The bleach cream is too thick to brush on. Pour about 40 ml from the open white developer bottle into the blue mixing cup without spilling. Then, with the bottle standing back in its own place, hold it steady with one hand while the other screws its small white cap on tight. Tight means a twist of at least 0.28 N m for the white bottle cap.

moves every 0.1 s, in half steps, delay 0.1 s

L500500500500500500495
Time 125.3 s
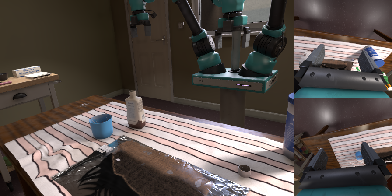C518 R492504534501600500572500431094 L583523456499600500572500431094

L498504494
L495510482497498502489
L489520462493496504500
L486532442490492507495
L480544422487490509500
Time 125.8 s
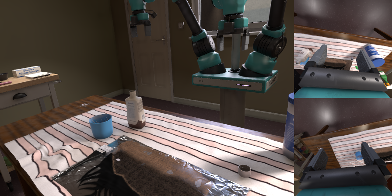C518 R492504534501600500572500431094 L581526450497600496573500432079

L475548408485490510494
L471554399483488511500
L473554398482488512495
L473556398482488512500
L473554398482488512494
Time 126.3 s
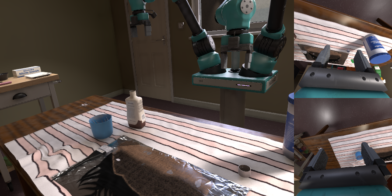C518 R492504534501600500572500431094 L575540425489598482580498440067

L472554396482488512500
L472554396482488512495
L473552401482488512500
L473554398482488512494
L475552397481488510500
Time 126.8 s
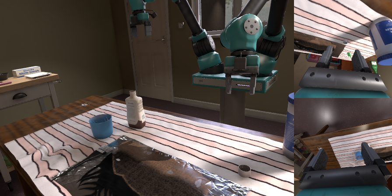C518 R492504534501600500572500431094 L568554397482592465587498450052

L474554395481488510500
L473554401483488511500
L474556410485490510500
L478560423487492509500
L482564440490496507500
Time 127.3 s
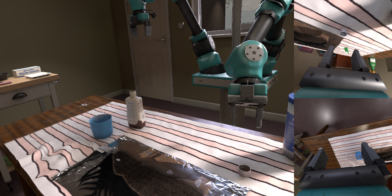C518 R492504534501600500572500431094 L561569371479584450592499460050

L486562454
L488558467497498502500
L491546479
L494532487
L496514493
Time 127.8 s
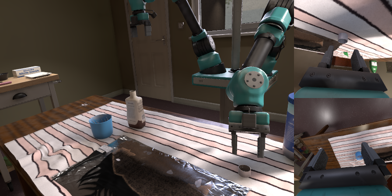C518 R492504534501600500572500431094 L558584362478582447592500462050

hold
L500500500
hold
L500500500500500500494
L496506498
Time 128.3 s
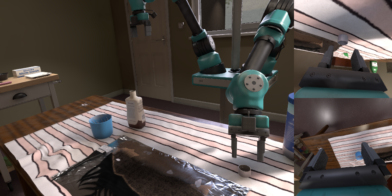C518 R492504534501600500572500431094 L558585361478582447592500462048

L492518491
L489528491
L492530491
L496528493
L497522495
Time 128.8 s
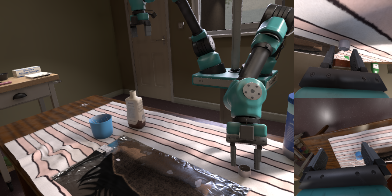C518 R492504534501600500572500431094 L556591359478582447592500462044

L499512498
hold
hold
L500500500500502500482
hold
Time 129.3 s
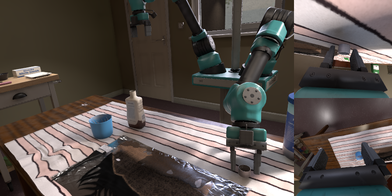C518 R492504534501600500572500431094 L555593359478582447592500461043

hold
hold
hold
L499500498
L499500498500498500493
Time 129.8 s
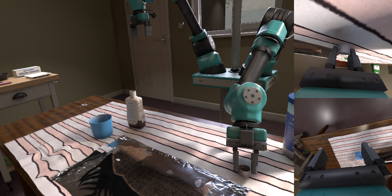C518 R492504534501600500572500431094 L555593359478582447592500461031

L500500500500500500504
hold
hold
hold
hold
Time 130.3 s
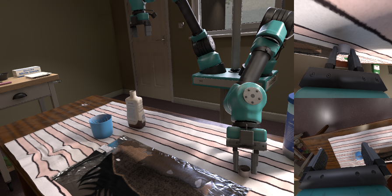C518 R492504534501600500572500431094 L555593359478582447592500461031

hold
R504504495501496497492 L500492500
R508508487498492494484 L500482500
R516514477496486486500 L497466502501500502500
R522518468494480480487 L493454507502500503500
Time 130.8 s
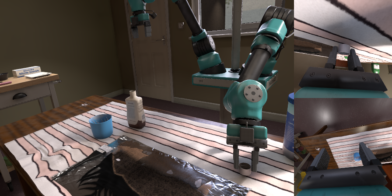C518 R493505532504600499575497434079 L555590359477582447592500461031

R528524460493474476500 L481450522507498510500
R533526452491470475492 L467450541509498518500
R535526451488468474500 L451458564515500526500
R536524450485468474493 L439464581519500536500
R536522450484470472500 L435466591522498541500
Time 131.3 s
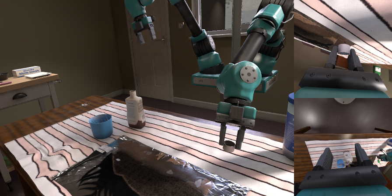C518 R502512520527596495586473458058 L546577370464581454591519462031

R536518450482470473495 L437464597525498541500
R535516451479472476500 L443462602528496542500
R536516450477472477500 L450458605528496542500
R536514450477472477500 L456452608529494541500
R533510449476474478500 L462452609531494539500
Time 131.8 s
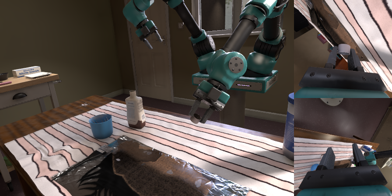C518 R513517505554584489584446493051 L530565399433569472574563477031

R535508451473476477500 L469448609531494539500
R535508451471476478500 L478444608534492540500
R533506452470478479500 L486442603533490538500
R532506450468478481500 L493440601534490537500
R530504451468480481500 L503438599534490537500
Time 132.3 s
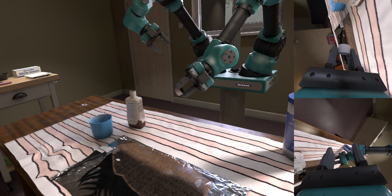C518 R522518492572567482569433527051 L524550427414547483547588506031

R530502451465480480500 L511438596534490537500
R530500454463482481500 L520438592536488536500
R528500455465484483500 L530438588536488536500
R526496456465486483500 L539436584535488534500
R525496455463486484500 L546438580535486534500
